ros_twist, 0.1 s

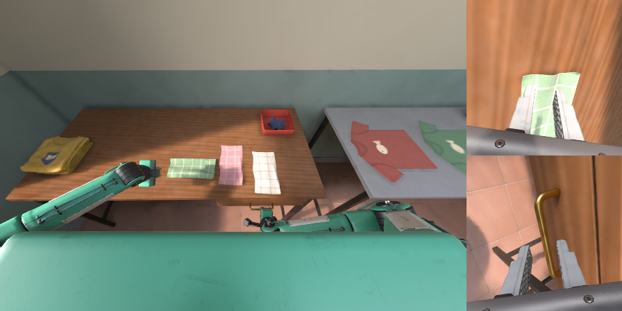R 352 -146 726, 61 0 -79, 79 -1 61, 30. L 506 366 865, 53 0 -85, 85 0 53, 22. Base. Head 0 54. Camera 126 1 1538, 58 0 -81, 0 -100 0

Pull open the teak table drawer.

right_twist: {linear: {x: 0.058, y: -0.003, z: -0.070}, angular: {x: 0.00, y: 0.00, z: 0.00}}
right_gripper: {position: 0.030}
left_twist: {linear: {x: 0.000, y: 0.000, z: 0.000}, angular: {x: 0.00, y: 0.00, z: 0.00}}
left_gripper: {position: 0.022}
cmd_vel: {linear: {x: 0.000, y: 0.000}, angular: {z: 0.00}}
head: {pan: 0.00, tilt: 0.00}
